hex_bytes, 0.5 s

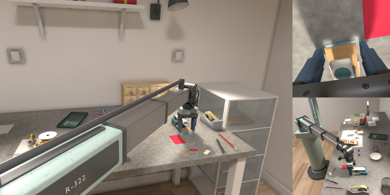R 227 484 1002, 0 100 1, -96 0 -27, 67. Camera 510, 1 30 95, 100 -3 0

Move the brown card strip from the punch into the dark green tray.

89A7F97F38008008006CF
